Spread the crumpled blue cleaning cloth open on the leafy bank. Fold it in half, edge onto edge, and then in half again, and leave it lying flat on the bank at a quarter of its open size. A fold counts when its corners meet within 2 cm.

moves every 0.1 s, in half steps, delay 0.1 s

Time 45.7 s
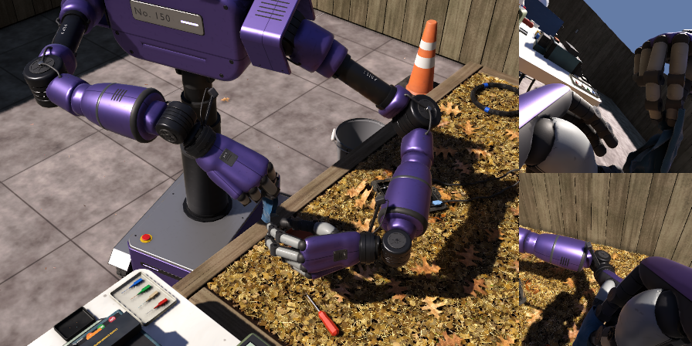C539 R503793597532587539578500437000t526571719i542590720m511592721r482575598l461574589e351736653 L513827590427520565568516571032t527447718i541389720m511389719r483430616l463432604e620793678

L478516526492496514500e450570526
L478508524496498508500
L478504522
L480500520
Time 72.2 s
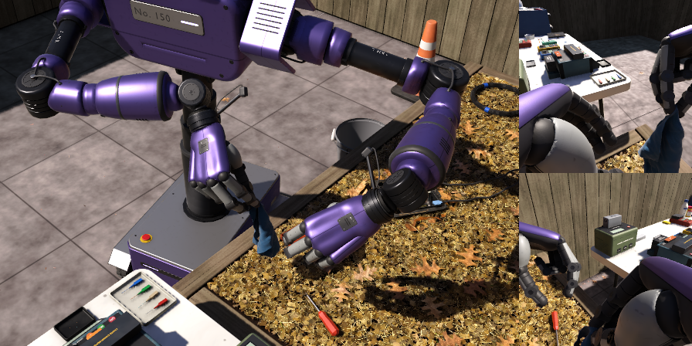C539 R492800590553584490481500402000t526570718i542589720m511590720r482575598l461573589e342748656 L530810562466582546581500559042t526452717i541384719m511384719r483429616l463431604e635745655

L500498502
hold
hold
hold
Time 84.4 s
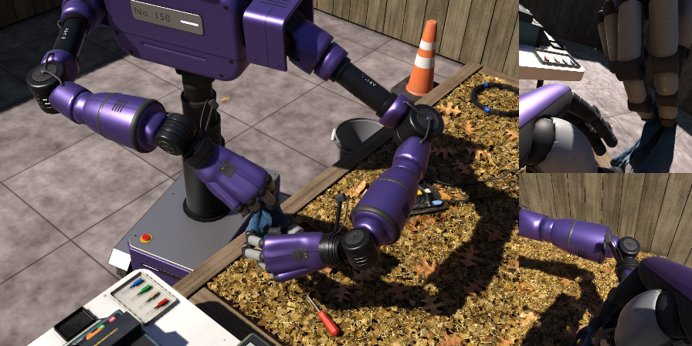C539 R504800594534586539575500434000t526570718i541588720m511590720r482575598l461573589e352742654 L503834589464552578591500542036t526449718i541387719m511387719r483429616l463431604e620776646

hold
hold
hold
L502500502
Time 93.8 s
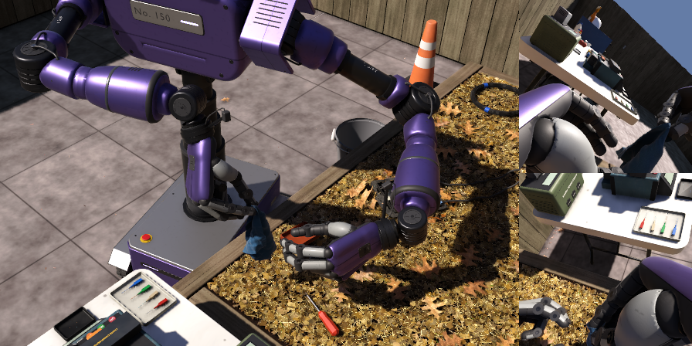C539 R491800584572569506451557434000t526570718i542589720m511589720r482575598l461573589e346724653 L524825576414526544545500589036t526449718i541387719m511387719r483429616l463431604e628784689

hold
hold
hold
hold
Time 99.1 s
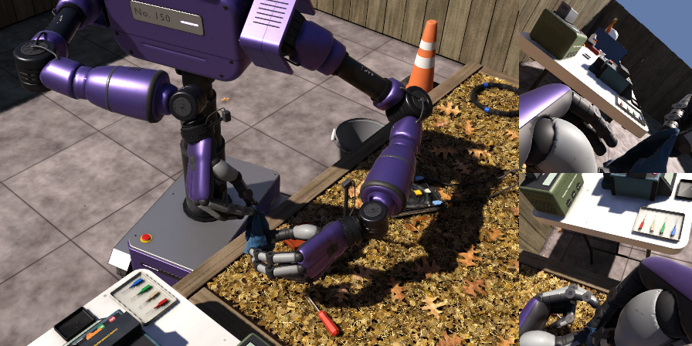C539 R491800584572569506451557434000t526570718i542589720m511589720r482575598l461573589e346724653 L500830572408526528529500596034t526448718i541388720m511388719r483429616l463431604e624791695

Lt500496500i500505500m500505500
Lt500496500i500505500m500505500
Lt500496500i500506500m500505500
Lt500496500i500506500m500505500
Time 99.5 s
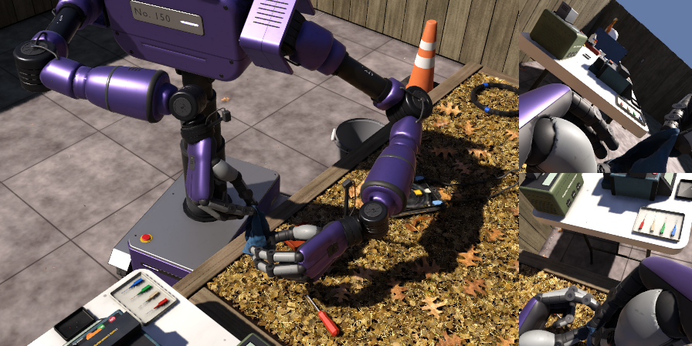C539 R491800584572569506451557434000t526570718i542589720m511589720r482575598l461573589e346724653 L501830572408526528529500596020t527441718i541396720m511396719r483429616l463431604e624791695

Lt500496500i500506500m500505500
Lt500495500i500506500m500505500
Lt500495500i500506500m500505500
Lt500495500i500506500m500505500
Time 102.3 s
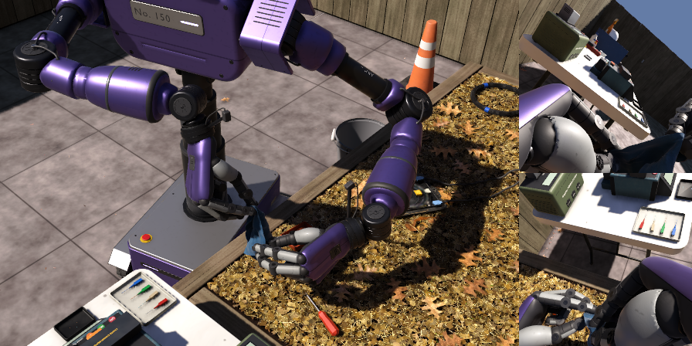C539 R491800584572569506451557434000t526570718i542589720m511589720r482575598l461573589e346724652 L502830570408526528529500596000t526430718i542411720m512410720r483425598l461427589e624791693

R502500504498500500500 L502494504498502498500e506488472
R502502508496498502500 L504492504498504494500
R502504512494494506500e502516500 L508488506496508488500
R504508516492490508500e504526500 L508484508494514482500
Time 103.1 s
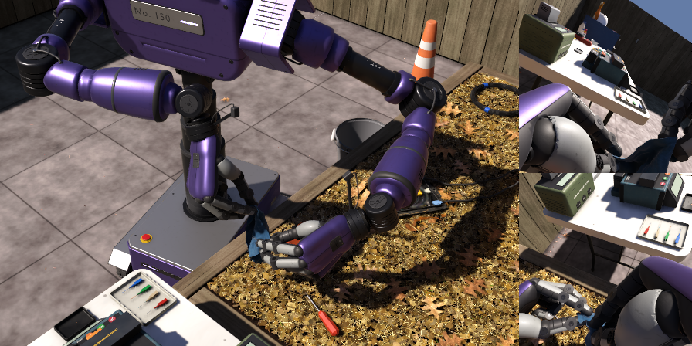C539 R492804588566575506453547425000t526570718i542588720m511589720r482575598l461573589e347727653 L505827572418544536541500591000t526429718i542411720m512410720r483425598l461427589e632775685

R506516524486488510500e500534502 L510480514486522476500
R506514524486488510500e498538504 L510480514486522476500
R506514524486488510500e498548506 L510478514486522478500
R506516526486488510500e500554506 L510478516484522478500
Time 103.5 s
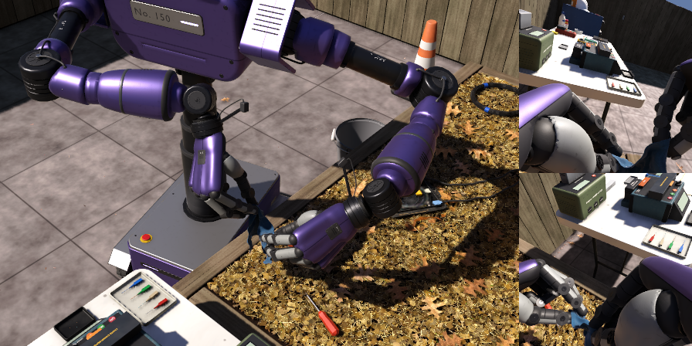C539 R492807592559581503458534416000t526570718i542588720m511589720r482575598l461573589e348732653 L509824575434563541553500585000t526429718i542411720m512410720r483425598l461427589e636762678

R506516524484488510500e496556508 L508480516484522478500
R506514526484488508500e494542506 L508482516484522478500
R506514526484488508500e492540508 L508478516482522480500
R506516524486488508500e492552510 L510480518482522480500
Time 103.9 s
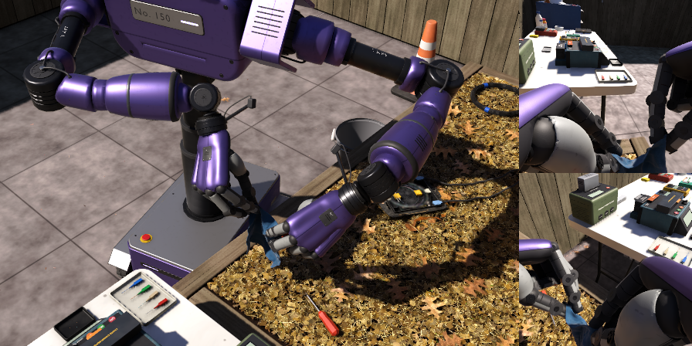C539 R493811597553585498464521409000t526570718i542588720m511589720r482575598l461573589e349740654 L512821578452578540564500577000t526429718i542411720m512410720r483425598l461427589e638755674

R506518526486488506500e490562514 L508480518482522482500
R504518524484490506500e488564516 L508482518482522482500
R504514522486490506500e488554514 L508484518482520484500
R504512522488492504500e488542512 L508486518486518486500e496494468
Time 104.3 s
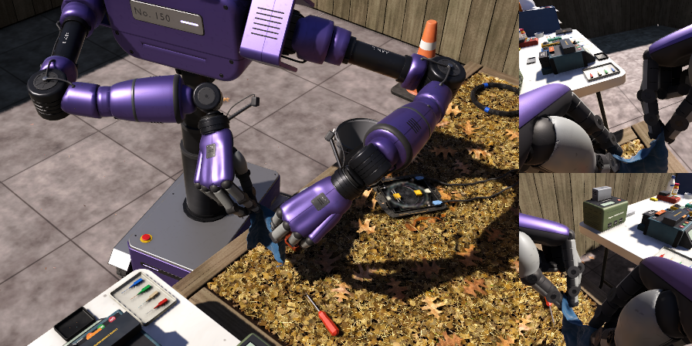C539 R493814601548587493471508405000t526570718i541588719m511589720r482575598l461573589e349751656 L516819580470589533575500567000t526429718i542411720m512410720r483425598l461427589e639752674

R504510514492494502500e488536512 L506490512490512492500e492504470
R502506508494496502500e488534512 L502494508496508496500e492502468
Re490524508 L502498506
L502498502500502500500
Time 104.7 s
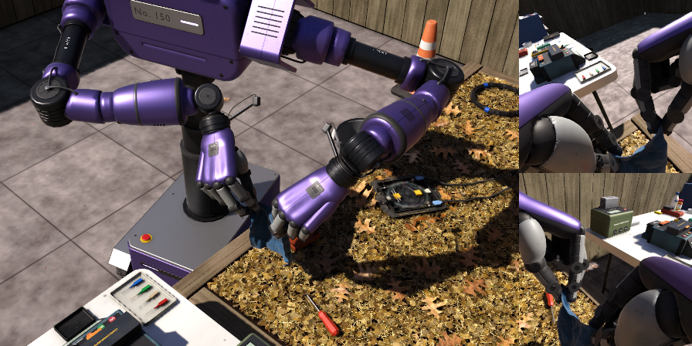C539 R494817603546588489476500403000t526570718i541588719m511589720r482575598l461573589e349758658 L518817582480594527580500560000t526429718i542411720m512410720r483425598l461427589e638755675

hold
hold
hold
hold
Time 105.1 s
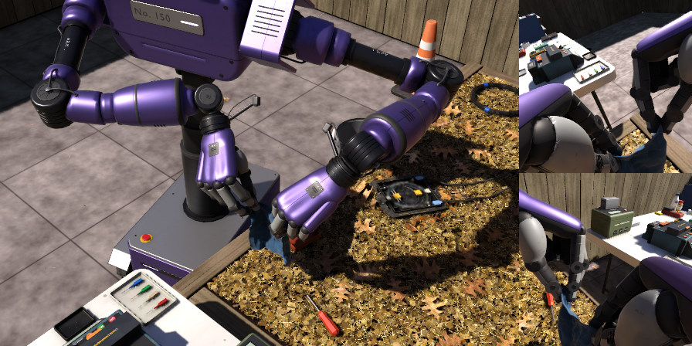C539 R494817604546588489476500403000t526570718i541588719m511589720r482575598l461573589e349759658 L518817582480594527581500559000t526429718i542411720m512410720r483425598l461427589e638756675

hold
hold
hold
hold
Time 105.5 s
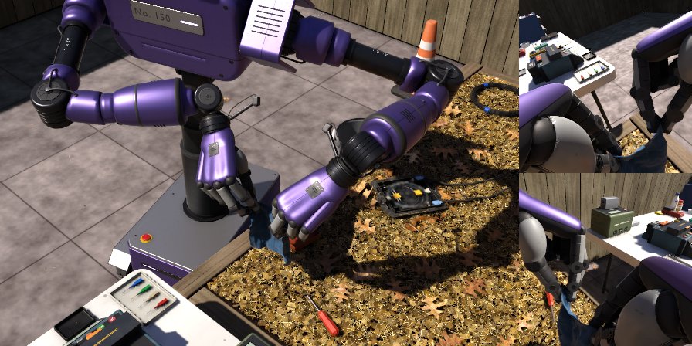C539 R494817604546588489476500403000t526570718i541588719m511589720r482575598l461573589e349759658 L518817582480594527581500559000t526429718i542411720m512410720r483425598l461427589e638756675

hold
hold
hold
R504504508 L504502506
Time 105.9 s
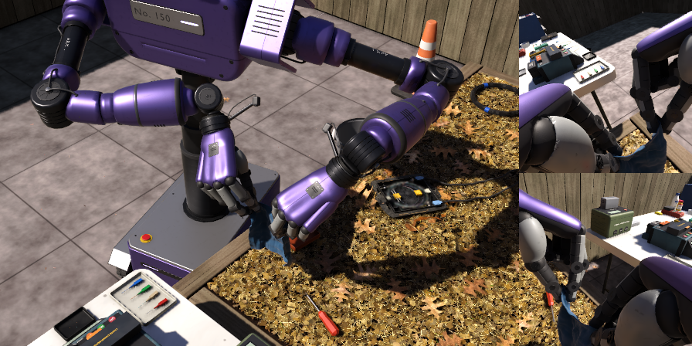C539 R494817604546588489476500403000t526570718i541588719m511589720r482575598l461573589e349759658 L518817582480594527581500559000t526429718i542411720m512410720r483425598l461427589e638756675

R510508514500502500500 L508506512498498498500
R518516522500506500500 L518514522494494496500
R522524530500508500500e524550516 L524522530492492494500
R526532536500508502500e532574526 L528530536490492492500
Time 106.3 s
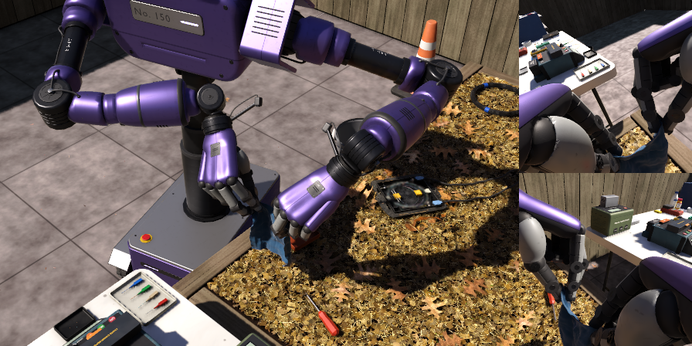C539 R495819606546588488474500403000t526570718i541588719m511589720r482575598l461573589e352760658 L520819584481595525579500561000t526429718i542411720m512410720r483425598l461427589e638758679

R526536536500510502500e534564524 L528534532492492490500e496520536
R518538524504510500500 L518534520496494488500
R506536508510510500500 L502534504500496486500
R486536482516510500500 L482534484506500484500
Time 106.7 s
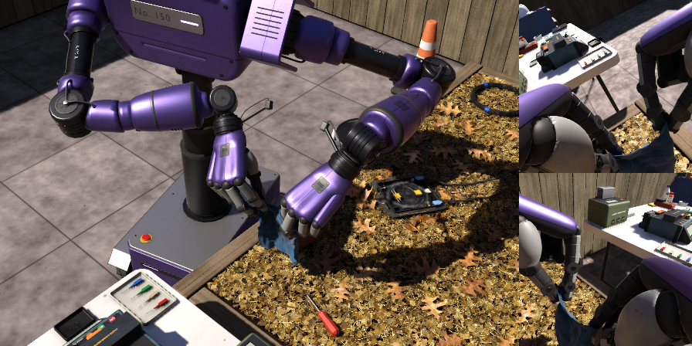C539 R500826612545588486468502405000t526570718i541588719m511589720r482575598l461573589e360772662 L526826590486597518575499567000t526429718i542411720m512410720r483425598l461427589e637764693

R472532470520506500500 L470532472510502482500
R470528464520504498500 L468528464508502482500
R470526464518504498500 L470524466506500486500
R472524468516504498500e474496498 L472522470504500490500
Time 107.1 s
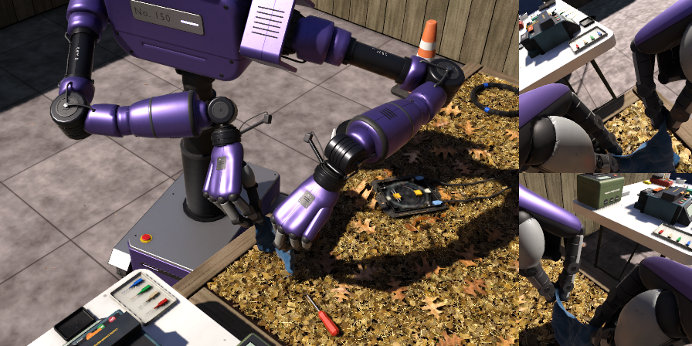C539 R496834607544589496462514409000t526570718i542588719m511589720r482575598l461573589e359774663 L521834585499597525574484566000t526429718i542411720m512410720r483425598l461427589e638753671

R476524472514502500500 L476524472504500492500
R476524472512502500500 L476524474504500492500
R476524474510502500500 L476522474502500492500
R476524476510502500500 L476520474500500494500
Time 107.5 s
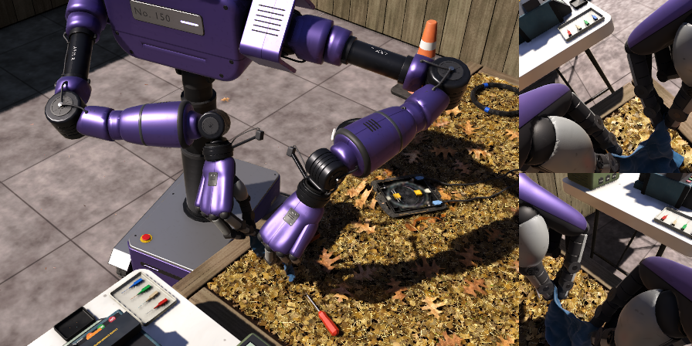C539 R490840601545589507461527412000t526570718i542588720m511589720r482575598l461573589e355773663 L515841578509594533572471563000t526429718i542411720m512410720r483425598l461427589e631731640

R478524476510502498500 L478522476500500496500
R478524474510502498500 L480522478502500496500
R478526474510502500500 L480524476502500494500
R478528472510500500500 L476526472502500494500
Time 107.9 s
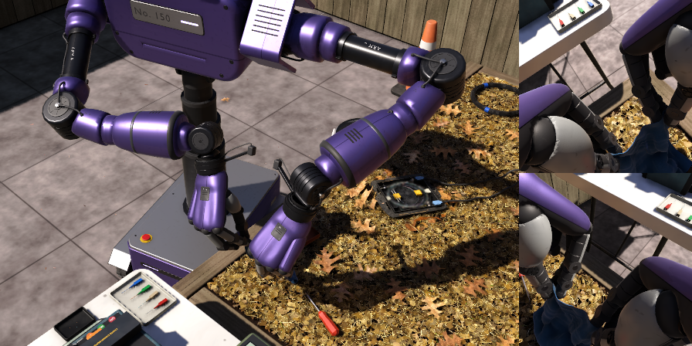C539 R485846595546587515461536415000t526570718i542589720m511589720r482575598l461573589e354774663 L511846573516591537571463560000t526429718i542411720m512410720r483425598l461427589e619713620

R476530472510500500500 L474530470502500494500
R472534468510500500500 L470532468502502494500
R472536468510500500500 L468536468502502492500
R472536468510500500500e514512506 L468538470500502492500e386474414
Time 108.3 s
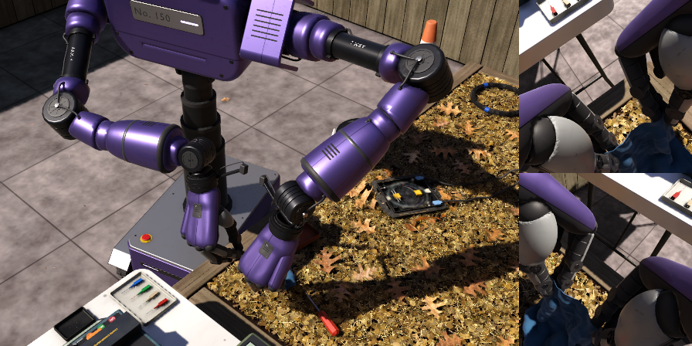C539 R480854589546585524462544419000t526570718i542589720m511589720r482575598l461573589e355774664 L505854567523588542569455556000t526429718i542411720m512410720r483425598l461427589e599703601

R474536468508500502500e518512506 L470536470500502494500e386476422
R474538470506500502500 L472534470498502496500e384480430
R474536472506500502500 L472534470498502494500e388490438
R476532474506500502500 L474532474498502494500e402506448
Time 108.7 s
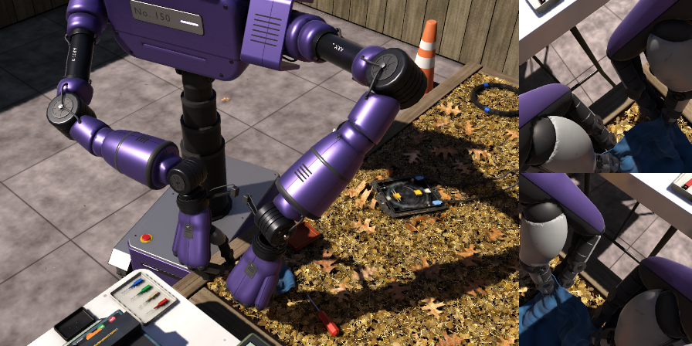C539 R475861583546583532463550422000t526570718i542589720m511589720r482575598l461573589e358775664 L500861561529585545568449553000t526429718i542410720m512410720r483425598l461427589e582699590

R482526476504500502500 L476526478498502496500e424520460
R486520484502500502500 L484518484496502498500e448526472
R492512492 L490512490e466520482
R496502498 L494504496e472514486
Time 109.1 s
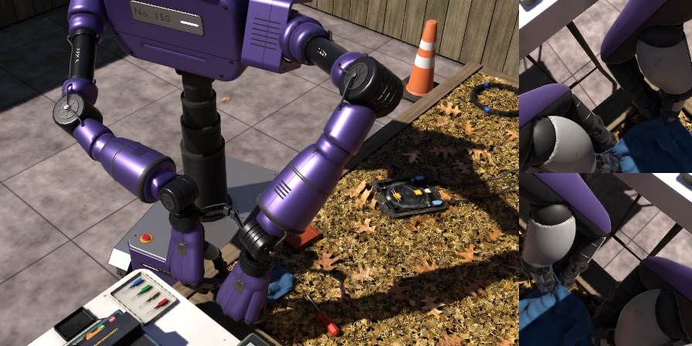C539 R470867578545580538465556425000t526570718i542589720m511590720r482575598l461573589e362775664 L496867556534582546566444550000t526429718i542410720m512410720r483425598l461427589e568700583

L498498500496500500500e480510490
hold
R502498502
hold
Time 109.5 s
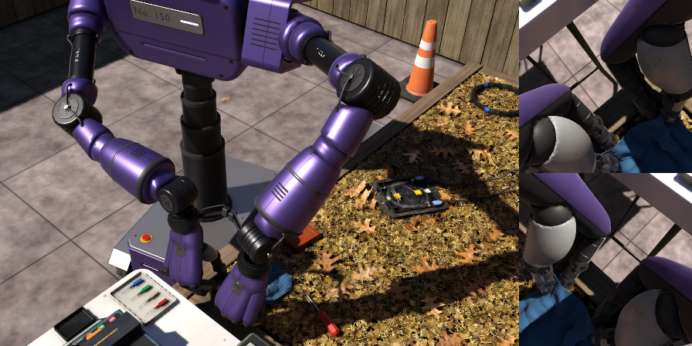C539 R470868578545581537464554424000t526570718i542589720m511590720r482575598l461573589e362775664 L495868555534583545566445551000t526429718i542410720m512410720r483425598l461427589e567700583

hold
hold
hold
hold
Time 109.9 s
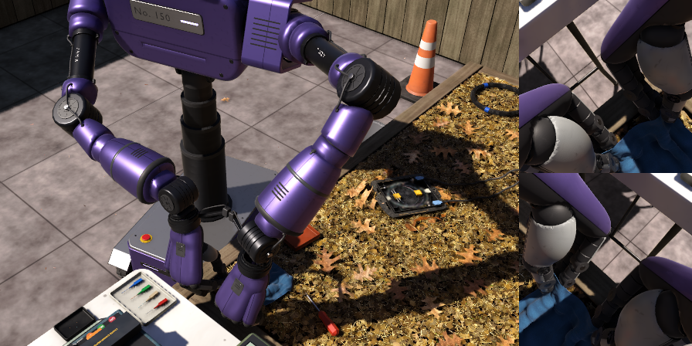C539 R470868578545581537464554424000t526570718i542589720m511589720r482575598l461573589e362775664 L495868555534583545566445551000t526429718i542410720m512410720r483425598l461427589e567700583

R500488502498500502500 L502490502496498502500
R500476502494500502500 L502476500494496506500
R498458500486500502500 L502456498490496512500
R496444498478498502500 L502442498488494518500
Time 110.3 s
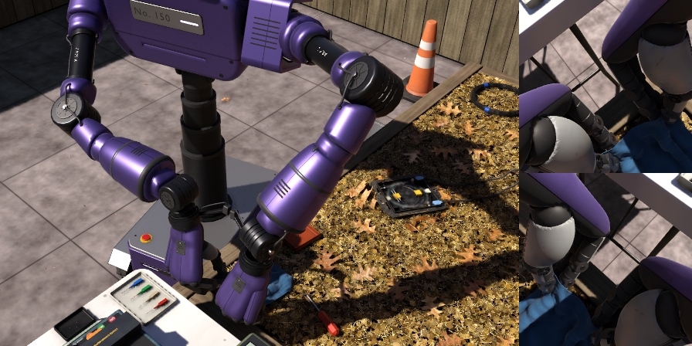C539 R470866578545582535463552423000t526570718i542589720m511589720r482575598l461573589e360775664 L495866555531585543567448553000t526429718i542410720m512410720r483425598l461427589e570698584

R496432496474496502500 L506430494486490522500
R498426492472494502500 L512424492486488522500
R502426484472490502500e464484496 L518424488486486522500
R504432474474486500500 L524430488486484518500
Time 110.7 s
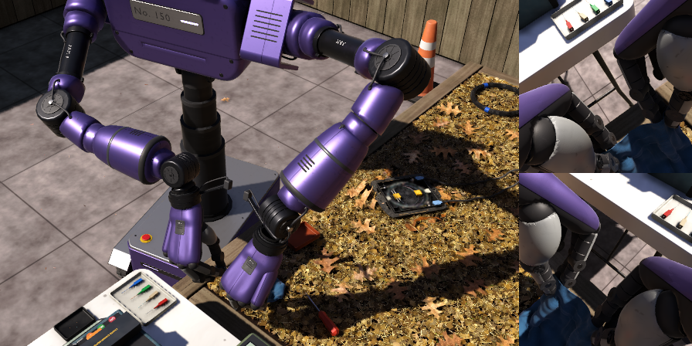C539 R469853575542589517464534413000t526570718i542588720m511589720r482575598l461573589e349770662 L494853553514593534570466563000t526429718i542411720m512410720r483425598l461427589e590694596

R508438468478486498500 L530438486486482516500
R508442462478486498500 L534444484488482512500
R508452466480486498500 L534454488492484508500
R508462474484488496500 L532462494494486506500
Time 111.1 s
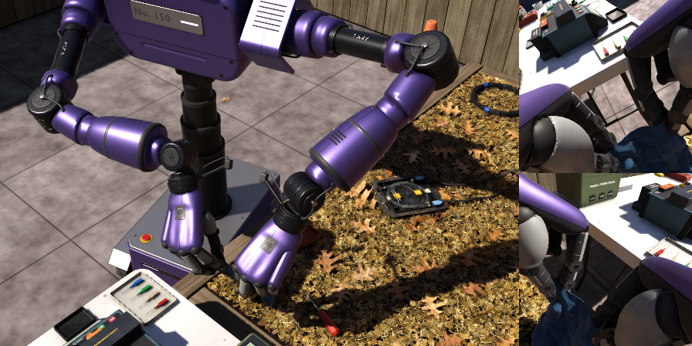C539 R470839567540591504473517405000t526570718i542588720m511589720r482575598l461573589e345765661 L497839548496598521564486576000t526429718i542411720m512410720r483425598l461427589e613701616

R506466478484490496500 L534466496492488504500
R506470484484492496500 L532470502494490504500e534568540
R508480494488496496500 L528480510496494504500e518556530
R508492500492498496500 L524492516496496502500e508522516
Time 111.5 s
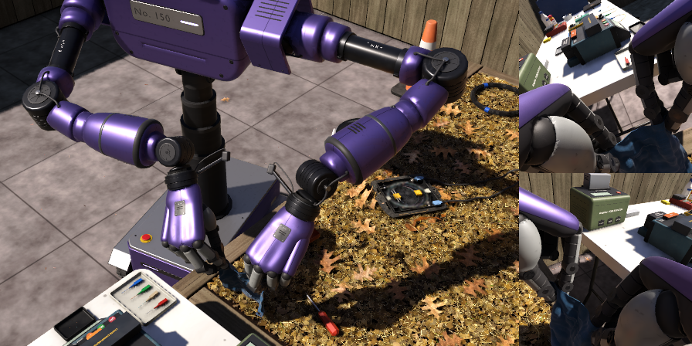C539 R472832561541591497482505402000t526570718i542588719m511590720r482575598l461573589e342762660 L501831545487598512556498583000t526429718i542411720m512410720r483425598l461427589e629734638

R508494502492496496500 L518496518496496502500
R508496508492496498500 L516498520496498502500
R512506524494498498500 L520508528494500502500e506516520
R518518538496498498500 L522520544494500504500e508530538
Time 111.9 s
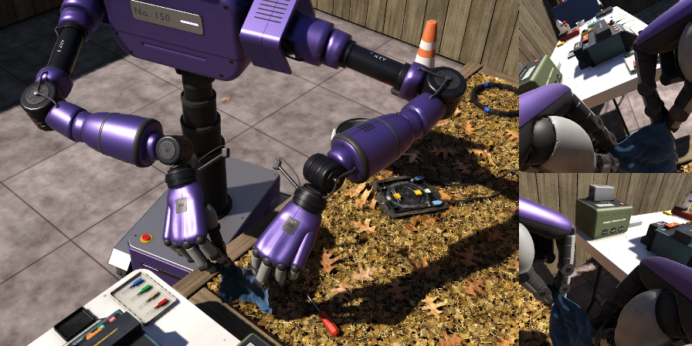C539 R473830561542590493484500401000t526570718i541588719m511589720r482575598l461573589e341763661 L504830547483598506553504585000t526429718i542411720m512410720r483425598l461427589e632747648

R524526550496500500500 L524530556494500504500e508542554
R524528552496500502500e504540516 L524534558492502504500e506542562
R526534554496500502500e506540516 L524538560492502504500e504538566
R524538554496498502500e506534514 L524540560492502504500e502532566
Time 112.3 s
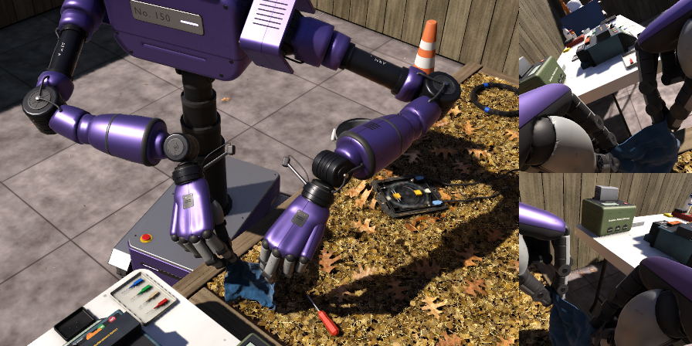C539 R477835570543590490484497401000t526570718i541588719m511590720r482575598l461573589e340769663 L509835556479598499552512585000t526429718i542411720m512410720r483425598l461427589e635762668

R524536554498498504500e508530512 L524542556492504504500
R524538552498498504500 L524542556492504504500
R524540552498498504500e514552524 L526544556492504504500
R524540552498496506500e516564532 L524544556490502504500
